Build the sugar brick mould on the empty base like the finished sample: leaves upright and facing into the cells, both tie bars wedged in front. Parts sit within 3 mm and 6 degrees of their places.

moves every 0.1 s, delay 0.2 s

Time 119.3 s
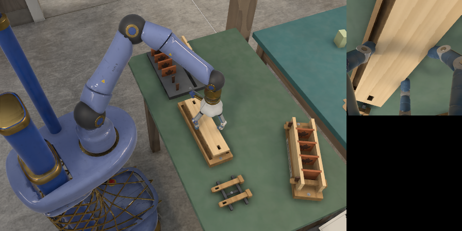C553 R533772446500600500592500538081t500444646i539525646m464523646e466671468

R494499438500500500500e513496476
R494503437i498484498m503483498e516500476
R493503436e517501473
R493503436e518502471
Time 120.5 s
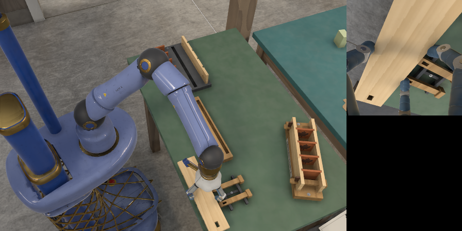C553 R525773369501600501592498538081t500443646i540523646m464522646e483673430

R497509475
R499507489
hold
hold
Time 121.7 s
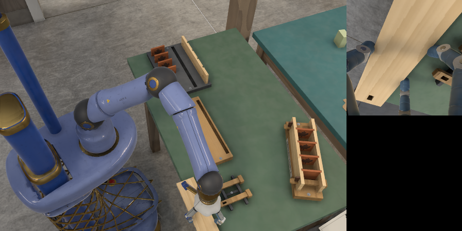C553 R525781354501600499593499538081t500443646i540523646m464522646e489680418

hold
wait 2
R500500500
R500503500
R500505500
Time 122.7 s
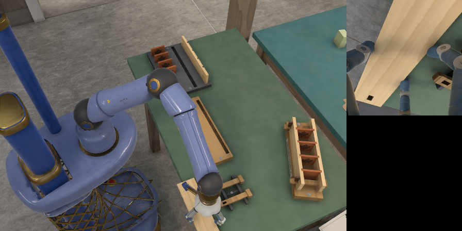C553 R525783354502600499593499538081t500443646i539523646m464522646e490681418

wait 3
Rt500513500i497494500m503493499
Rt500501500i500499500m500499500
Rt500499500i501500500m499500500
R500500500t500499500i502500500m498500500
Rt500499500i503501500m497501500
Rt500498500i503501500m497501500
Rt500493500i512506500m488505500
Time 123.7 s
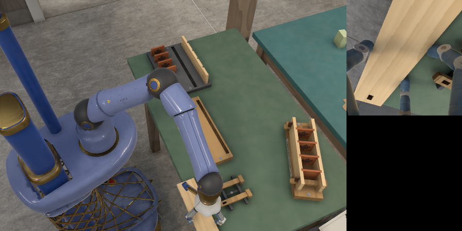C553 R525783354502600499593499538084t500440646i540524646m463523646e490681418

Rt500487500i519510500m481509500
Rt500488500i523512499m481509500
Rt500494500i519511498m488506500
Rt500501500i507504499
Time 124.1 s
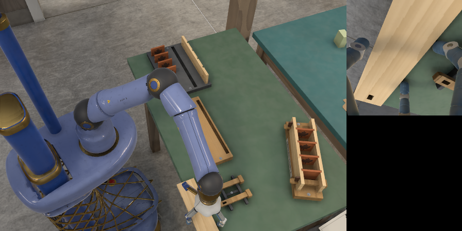C553 R525783354502600499593499538110t500430647i553531647m449530647e490681418

Rt500505500i497498501
Ri493496501
Rt500503500
Rt500501500
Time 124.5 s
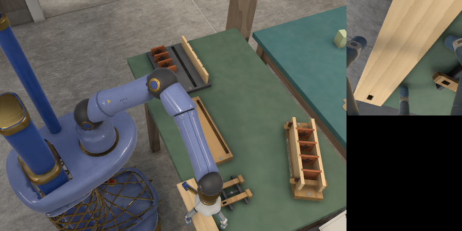C553 R525783354501600499593499538124t500430647i563536646m442534647e490681418

hold
hold
R500490500
R500481500500502501500t500502500i496498501m502499500
R500480500500512500500t500507500i492495501m506496500
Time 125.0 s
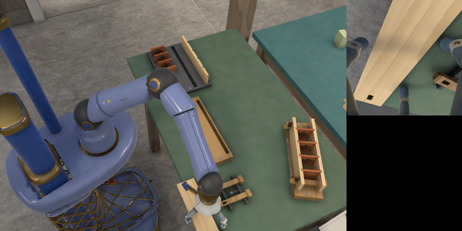C553 R525782354501600499593499538120t500432647i559534646m442534647e490681418

R499485500500523500500t500511500i489494500m510495500
R498489499500530500500t500510500i490494500m510495500
R497491499500534500500t500507500i490495500m510495500e505506509
R496494498500536500500t500504500i490494500m510494500
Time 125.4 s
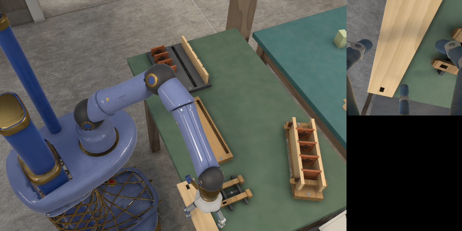C553 R525775354501600498599499516103t500440647i551529647m448530647e488679420

R495495498500536500500t500504500i490494500m510494500
R494496497500535500500t500506500i490494500m510494500
R494497497500535500500t500508500i490494500m510494500
R493497498501536500500t500509500i489494500m510494500e507508505
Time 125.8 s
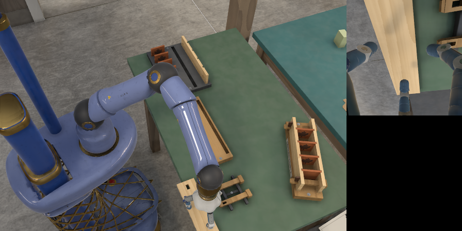C553 R523772353500600498593499464081t500446647i540523647m460524647e490681423

R493498497501536500500t500512500i490494500m511494500
R493498497500536500500t500512500i495497500m505497500
R492498497500536500500t500512500i496498500m505497500
R493498497500536500500t500501499i497498499m503498499
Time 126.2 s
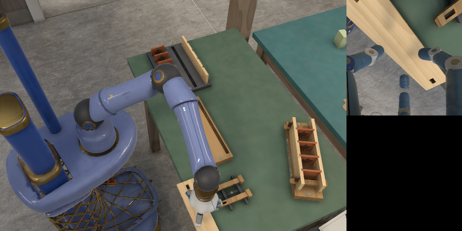C553 R520771352499600499563500422056t500458647i528516647m471517647e492684425

R493498497500535500500t500505499i490495497m510494497e506510503
R493498497500535500500t500504500i499500500m501499500e506510504
R493498497500536500500t500504501e505509503
R493498497500536500500t500503500e504507502
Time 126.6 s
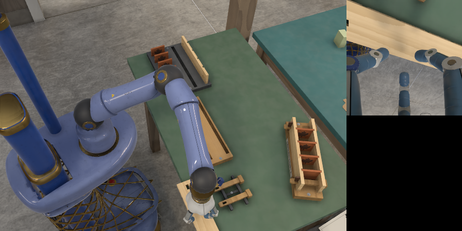C553 R517770351498600499515499401041t500466646i522513645m477513646e494687426

R493498497500536500500t500502500e504507502
R493498497500536499500e504508502
R492498497500536499500i501500500e504508502
R493498497500536500500
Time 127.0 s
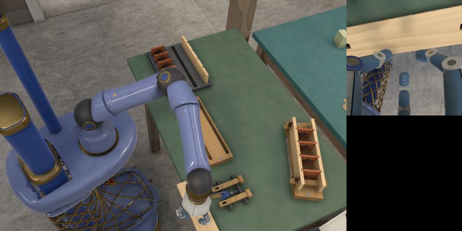C553 R514770350498600500462499407042t500470646i525515647m475514647e496690427

R493498498500535500500
R493498497500532500500
R493498498500529500500e504507501
R494498498500522500500
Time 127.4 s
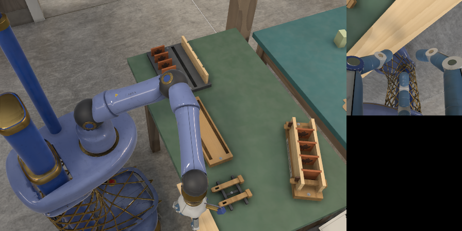C553 R511769349499600500421499439042t500471646i525515647m475514647e498693428

R494498498500514499500
R492500496501507496500
R490503496503502492500
R489504495506500485500
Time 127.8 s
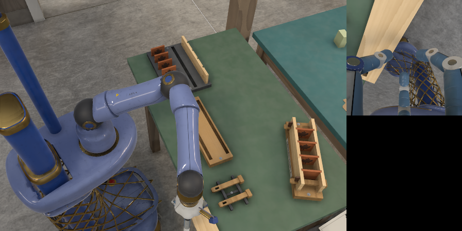C553 R508768348500600500407500463042t500471646i525515647m475514647e499695427

R488505495509500479500e486480471
R488507495510500475500e484482463
R489510496510499474500e483486457
R491511496511499473500e482492451
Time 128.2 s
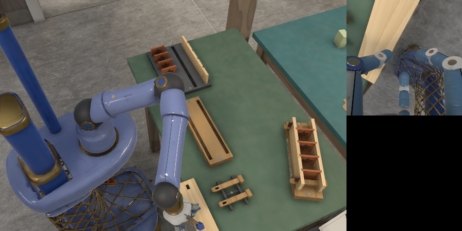C553 R504770346524597510410526466043t500471646i525515647m475514647e495689420

R492512496511500473500e483500448
R495513497511500473500e483509447
R497514499511500473500e484517447
R498515500511500473500e479520445
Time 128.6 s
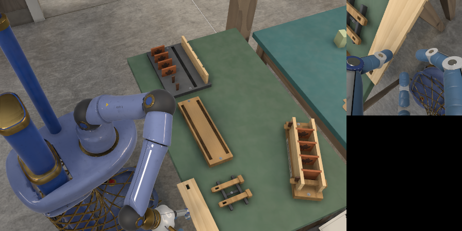C553 R502775345558578524427563472043t500471646i526515647m475514647e488685400

R500516500511500473500e468518442
R502516501511500473500e460520442
R503515501511500473500e457526445
R503514502511500474500e460532452
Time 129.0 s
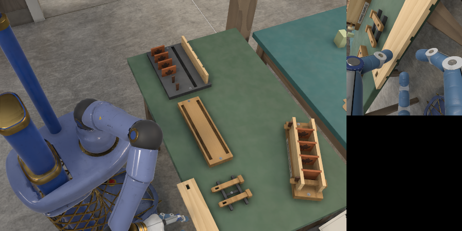C553 R503780345583545533458589484043t500471646i526515647m475514647e478692378

R503512501510500477500e464536460
R503511502507500483500e474530473
R503510502505500489500e484525483
R502507502502500494500e492513492
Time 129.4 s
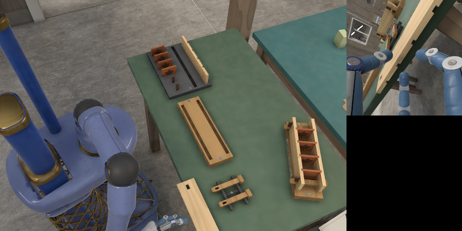C553 R505784346593509537491600498043t500471646i526515647m475514647e461704358

R501503500501500498500
hold
R500500501
hold
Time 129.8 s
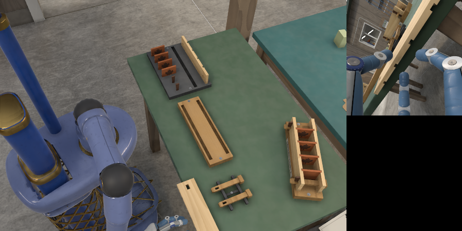C553 R505786346593500537499600501043t500471646i526515647m475514647e457711353

hold
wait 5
R506500503e497498499
R512500506e494497498
R515499507e492495498
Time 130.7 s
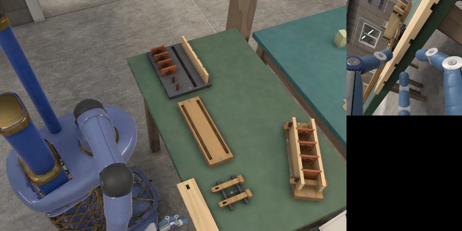C553 R505786346593501537499600501043t500471646i526515647m475514647e457711353

R516499507e493496498
R515499506e498497500
R513499505500499500500
R508499503
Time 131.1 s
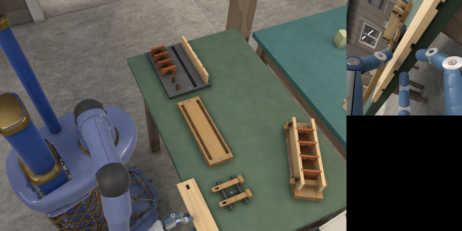C553 R511786349593500537499600501043t500471646i526515647m475514647e454709353

R503499501500500500500
hold
Rt500502500i497499500m503499500
Rt500508500i493496500m508496500
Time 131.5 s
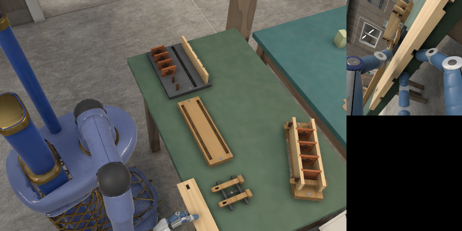C553 R515786351593500538499600501043t500471646i526515647m475514647e455709353

Rt500512500i490494500m511494500
Rt500512500i489494500m511494500
Rt500512500i489494500m510494500
Rt500505498i492495496m508495496
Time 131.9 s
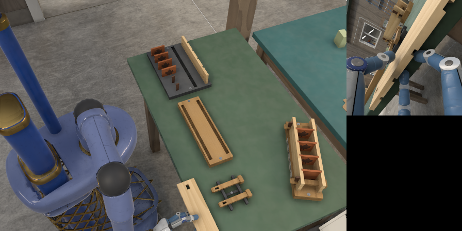C553 R515786351593500538499600501030t500477647i520512647m481511647e455709353

Rt500513492i484490489m517490488
Rt500521486i477485481m524485480
Rt500523486m520485483
Rt500523486i484486487m515485487
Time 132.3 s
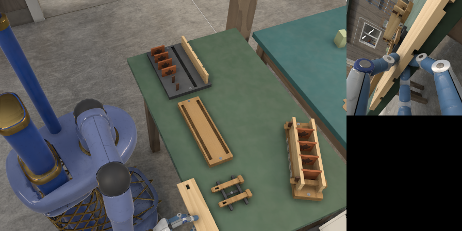C553 R515786351593500538499600501010t500483647i509507644m492507645e455709353

hold
Rt500523486i485485487
Rm514484487
R500499500
R500490500t500524485i486484487m514483487
R500480500499500501500
R500476501497500507500
R500476501494500515500m512483488
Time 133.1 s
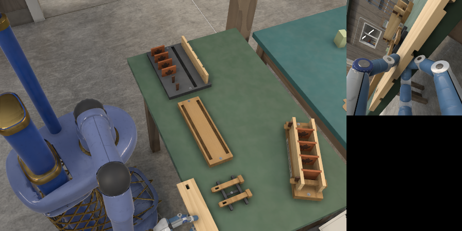C553 R515784350593500538499600501006t500484645i506506642m495506642e455707354

R501478501492500521500
R501480501490499524500t500524484i487483487m512482488
R501482500490499525500
R501482500490500525500
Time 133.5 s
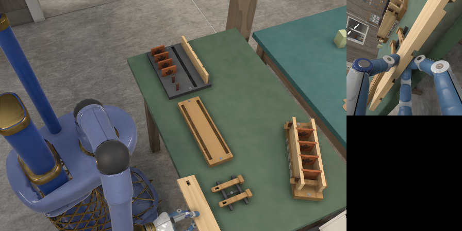C553 R515776351591521537480598494006t500484645i506506642m495506642e456689363

R502482501490500525500i488483488m510482489
R502483501490500526500
R502483501489500526500
R502483501489500526500i489483488m509482489
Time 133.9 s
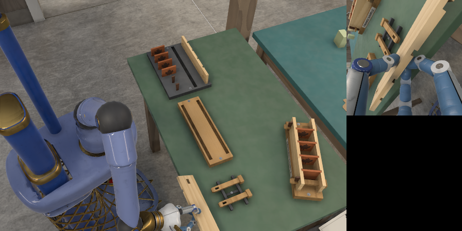C553 R515770351576557532447582480006t500484645i506506642m495506642e459671382

R503483501490500525500
R504484500490500525500i490483489
R503485501490500526500m508482490
R503485501489499526500
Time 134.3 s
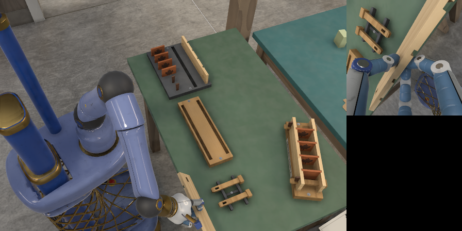C553 R515764351550584521421554470006t500484645i506506642m495506642e460662398

R503486501490499524500t500525484i491483490m507481490
R503487501491500522500
R502489501494500517500
R502491501496500511500i492483490m506481491
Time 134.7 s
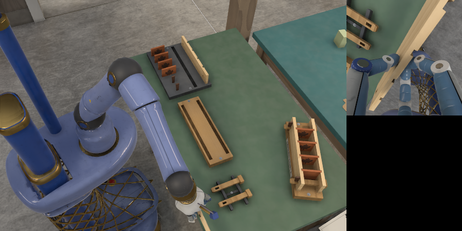C553 R515757350517598507409519464006t500484645i506505642m495505642e466662409

R500495500498500506500
R500498501
Rt500526483i493482491m505481491
hold
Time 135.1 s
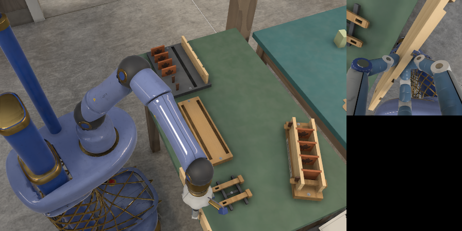C553 R515754350500600500407500464006t500483645i506505642m495505642e471664413

hold
R501492506
R503486515
R506487533i494482491m505482492
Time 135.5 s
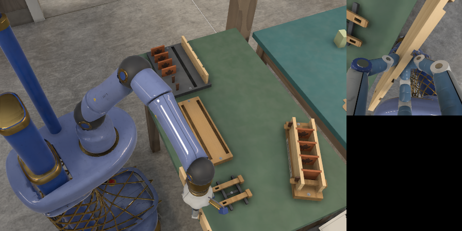C553 R515754350499600500407500464006t500483645i506505643m494505642e471664413

R509494548499500500500
R512500559
R513503563499501500500
R514504565
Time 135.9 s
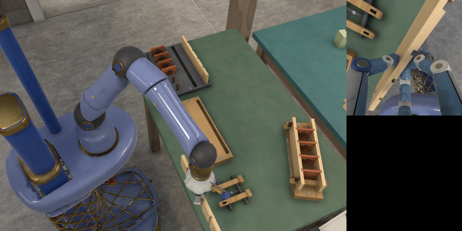C553 R517749363500600500407500464006t500483645i506505643m494505643e467660421

R513504565500500499500
R513505564500500499500t500527482m504482492
R513505564
R513504565499500500500
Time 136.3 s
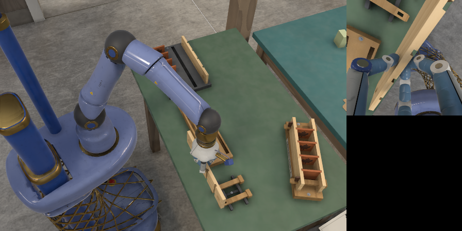C553 R523751390501600498407500464006t500483645i507505643m494505643e460656432

R513504565
R513504564
R513505563500501499500
R512505560
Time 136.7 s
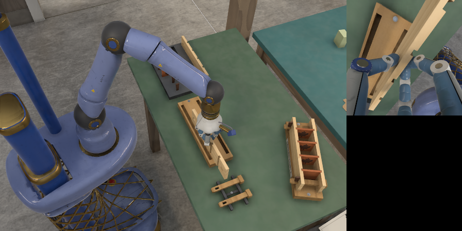C553 R529753417501600496407499465006t500483645i507505643m494505643e458656441

R510506553
R507511535500500500500
R504514518
R501509506
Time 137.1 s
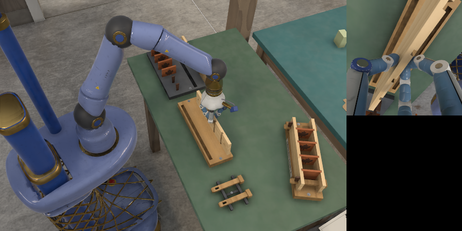C553 R534756442502600495406500465006t500483645i507505643m494505643e459659451

hold
hold
hold
hold
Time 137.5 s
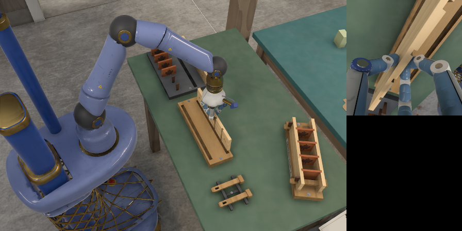C553 R535760447501600495406500465006t500483645i507505643m494505643e461661454

R500501500
R500503500
R501504500500500501500
R501504500
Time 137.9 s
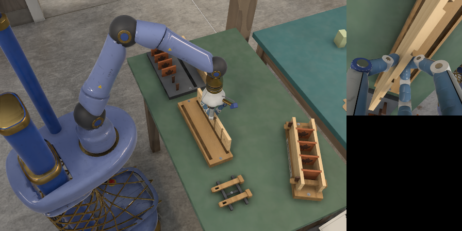C553 R535760447502600495406500465006t500483645i507505643m494505643e461661454

R500505500499500501500
R500505499
R500504500
R500502500500499500500
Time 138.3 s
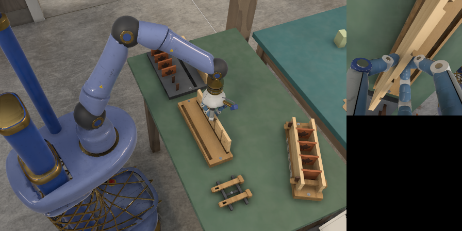C553 R535763447500600494406498466006t500483645i507505643m494505643e463662455

R500500500500498500500
hold
R500500500500499499500
R499500500500498499500
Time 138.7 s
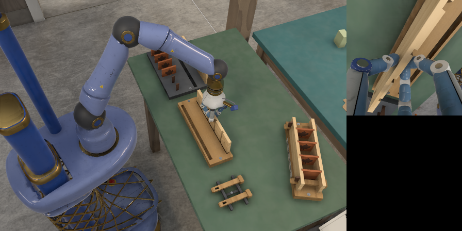C553 R535764447500600494407498464006t500483645i507505643m494505643e463663455

R499501501
R500502503500500500500
R499503503500501501500
R498503502501501501500
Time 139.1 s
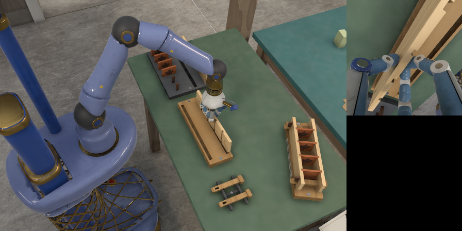C553 R535764447501600494407499462006t500483645i507505643m494505643e463663455

R499503501
R500503501502501500500
R500504501502501501500
R499504500503500501500
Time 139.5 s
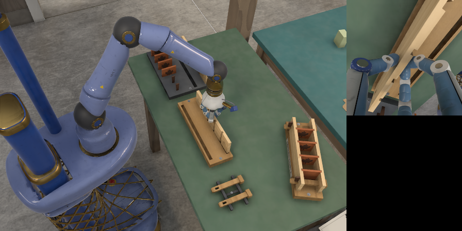C553 R535765448500600495407498464006t500483645i507505643m495505643e464663455

R500503499
R500502499502500501500
R501502499502500501500
R501502499
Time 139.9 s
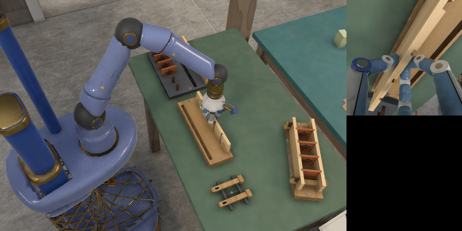C553 R535767447499600499407498464006t500483645i507505643m494505643e465664454

hold
hold
R500500500
hold
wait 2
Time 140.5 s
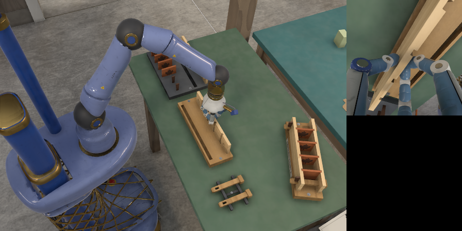C553 R535767447498600500407498464006t500483645i507505643m494505643e466664454

R500499500
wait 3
R500500500t500520488i495488494m503488495
Rt500506497i499496499m500496499
Rt500499500i501500500m499500500
Rt500499500i502501500m498501500
Rt500499500i503501500m498501500
Rt500499500i503501500m497501500
Rt500495500i508504501m492504501
Rt500493500i510505502m488505502
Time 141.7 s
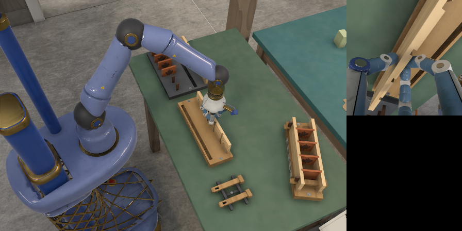C553 R535767447498600500407498464011t500480646i508506643m493506643e466664454

Rt500495501i509504503m490505503
Rt500499501m493503503
Rt500502501i503501502
Rt500502500i502501501
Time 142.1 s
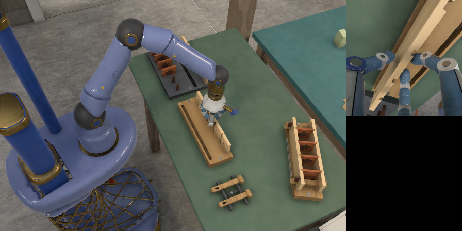C553 R535767447498600500407498464028t500474646i517510645m483511645e466664454

Rm499500500
Rm499500500
hold
R500498500
R500490499
R499481502500498500500t500497500i503502500m497502500
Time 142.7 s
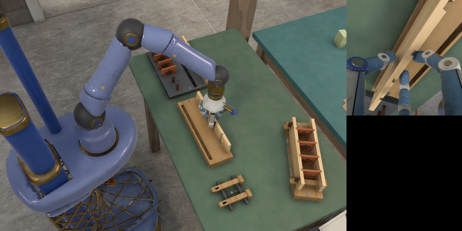C553 R535767447498600500407498464032t500476646i520512647m479512647e466664454

R498475515500490500500
R496476529500481500500
R496485536500472500500
R496495536500466500500
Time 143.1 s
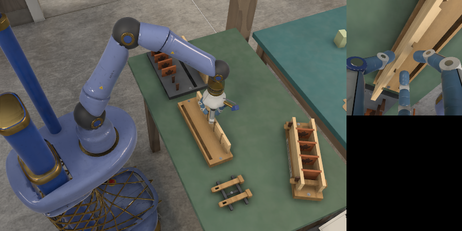C553 R535760449498600500409498459036t500474646i522513647m478513647e463662453

R495500536500464500500
R495501536500463500500
R495501536501463500500
R495502536501463500500
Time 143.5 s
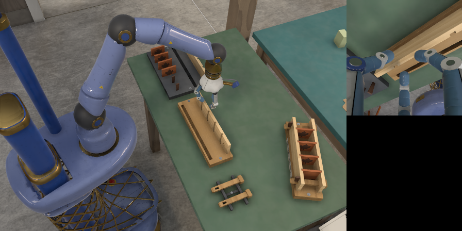C553 R533757464499600499437498422038t500473646i523514647m476514647e460661455

R495501535501463500500
R495501536500464500500
R496501536500464500500
R495501536501463500500
